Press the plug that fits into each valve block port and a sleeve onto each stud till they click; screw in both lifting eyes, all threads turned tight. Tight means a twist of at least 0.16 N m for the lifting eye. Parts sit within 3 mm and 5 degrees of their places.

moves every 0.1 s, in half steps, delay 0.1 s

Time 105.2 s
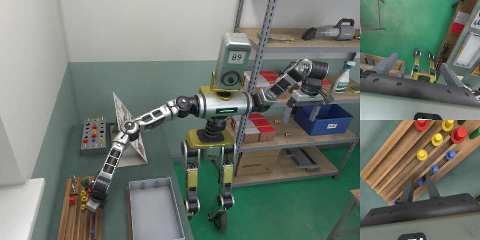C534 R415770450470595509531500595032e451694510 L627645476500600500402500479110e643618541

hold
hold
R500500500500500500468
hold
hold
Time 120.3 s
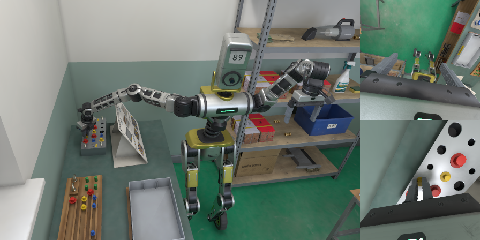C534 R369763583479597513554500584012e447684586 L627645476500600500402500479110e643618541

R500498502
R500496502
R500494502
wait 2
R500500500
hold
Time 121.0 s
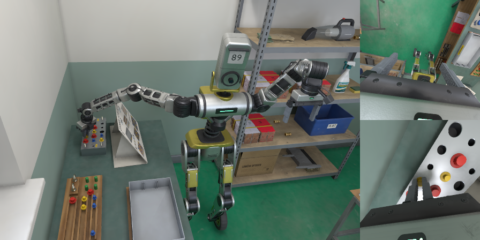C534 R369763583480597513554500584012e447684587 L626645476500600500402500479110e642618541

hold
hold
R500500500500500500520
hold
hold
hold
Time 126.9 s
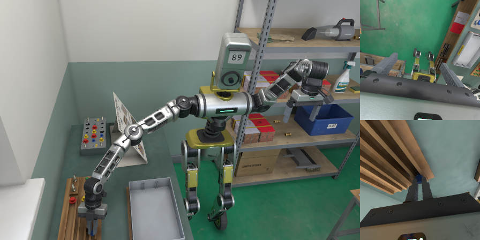C534 R421771424497593463600501494012e456695504 L627645476500600500402500479110e642618541

R499466506500496500500
R490466535500476500500
R484476566500454498500
R478482589500440498500
R475482601500432498500
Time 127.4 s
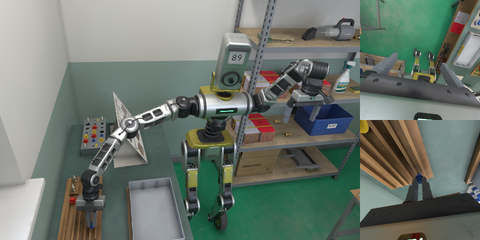C534 R419764432504593463599501512012e449689512 L627645476500600500402500479110e642618541

R474482605500430498500
R474484605500430498500
R474486607500430500500
R474486609500430500500
R471486610500430498500
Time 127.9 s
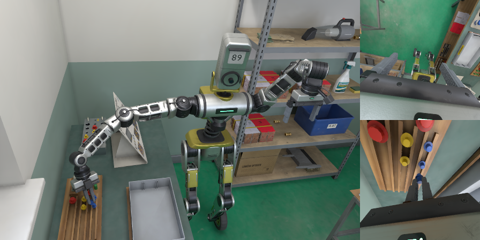C534 R412759460526593473572500570012e442685527 L626645476500600500402500479110e642618541

R471488610502428499500
R471488610502428500500
R469488610500430500500
R467488609500430500500
R467488609502430500500
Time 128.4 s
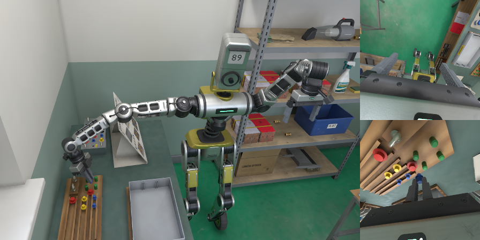C534 R404756490537593494513501599012e440683532 L627645476500600500402500479110e642618541

R467490609502430500500
R465490611502430500500
R465490609500430498500e493484537
R465490609500430500500
R464492606500430500500
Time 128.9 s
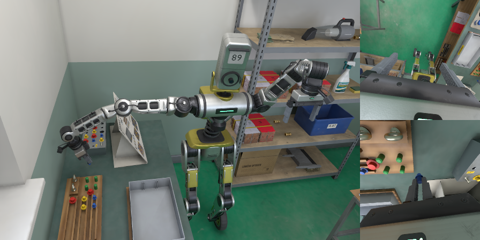C534 R396753517533593517456500590012e439680539 L627645476500600500402500479110e642618541

R461492608502430500500
R462494606502430500500
R462494606500430500500
R460494604500430500500
R460496604500430500500
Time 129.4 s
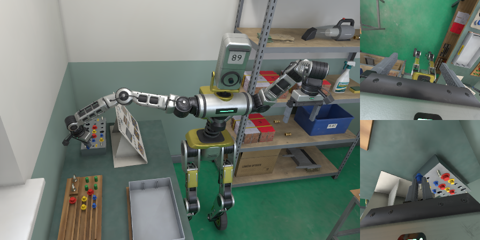C534 R384751549514593535407500537012e439672554 L627645476500600500402500479110e642618541

R461498602500430500500
R461500602500430500500
R461502602500430500500
R462506598500430500500
R465512586500438500500
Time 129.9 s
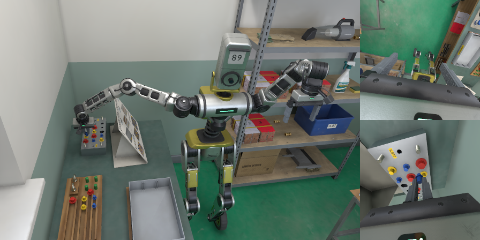C534 R374751578490593536404500472012e442667571 L627645476500600500402500479110e642618541

R470518571500446500500e512526544
R482524547500462500500
R491526527500476500500
R495518511
R497510503
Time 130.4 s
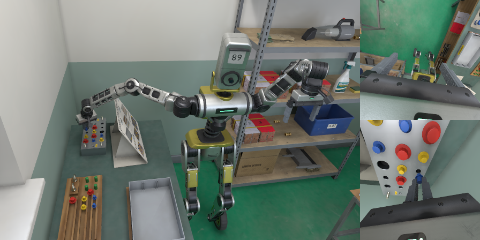C534 R367756594476593528425501434012e445674582 L627645476500600500402500479110e642618541

hold
hold
hold
R500508500500500502500
R500518500
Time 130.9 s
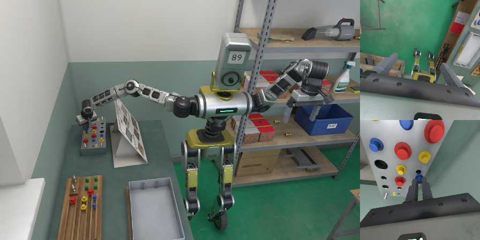C534 R367757595476593528425501433012e445675582 L627645476500600500402500479110e642618541

R500522500
R500520500
R500520502
R498518501
R498516501
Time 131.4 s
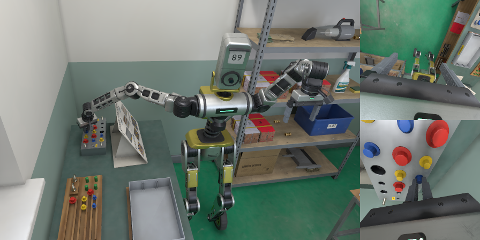C534 R367762595475593528425500433012e445679582 L627645476500600500402500479110e642618541

Re501516504
R498504501
R500494500
R500490500
hold
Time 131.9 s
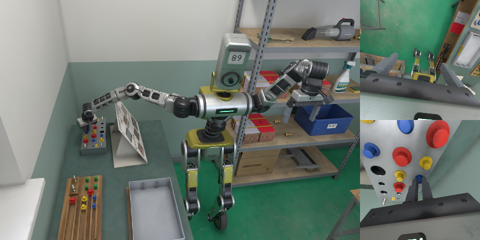C534 R367763595475593528425500433012e445679583 L626645476500600500402500479110e642618541

hold
hold
R502498500
hold
hold
hold
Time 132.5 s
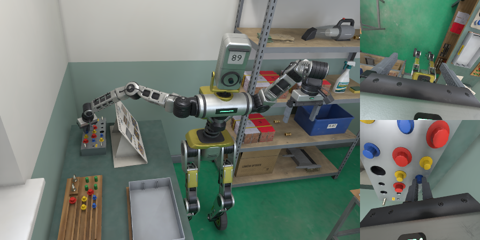C534 R367763595475593528426500433012e446679583 L626645476500600500402500479110e642618541

R500500500
hold
hold
hold
R500500500500500500521
hold
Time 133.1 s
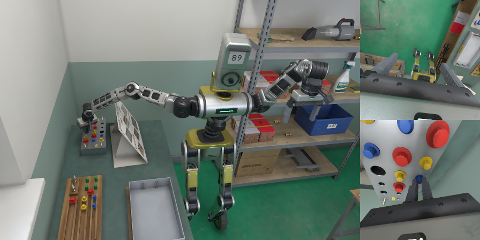C534 R367763595475593528426500433012e445680583 L626645476500600500402500479110e642618541

hold
hold
hold
R500488498
R500470498
R505466481497512497500
